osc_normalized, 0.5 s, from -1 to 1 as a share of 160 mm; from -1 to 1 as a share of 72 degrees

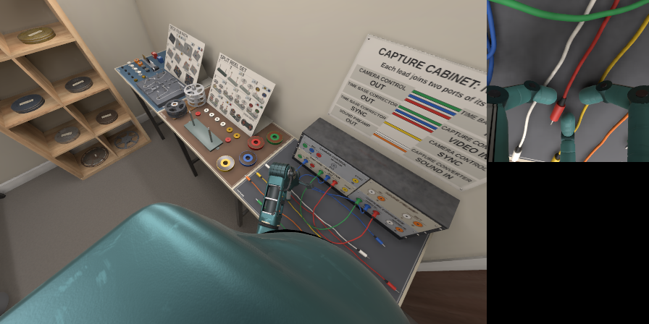R 452 145 862, -1 0 -100, -98 21 1, 31, tips 0 -24 137, 21 12 136, -20 12 136. Base. Camera 81 48 1614, 40 37 -84, 68 -73 0

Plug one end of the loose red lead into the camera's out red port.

[0.003, 0.001, -0.023, 0.000, 0.000, 0.000, 0.71, 0.000, 0.037, -0.001, -0.026, -0.012, 0.000, 0.026, -0.012, 0.000, 0.000, 0.000, 0.000]
